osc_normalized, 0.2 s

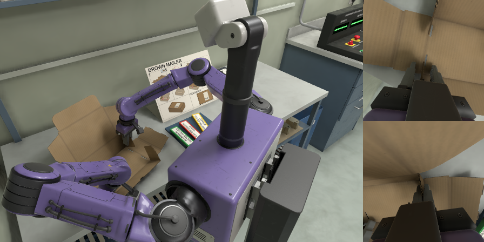R 595 -126 46, 14 3 -99, 4 -100 -2, 7. L 470 117 22, 44 0 -90, 1 -100 0, 40. Base. Camera -123 469 856, 45 -65 -61, -83 -56 -1

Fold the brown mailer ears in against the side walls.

[-0.026, 0.001, -0.009, 0.011, -0.136, 0.012, 1.00, 0.092, 0.000, 0.013, 0.000, 0.000, 0.000, 0.15, 0.000, 0.000, 0.000]
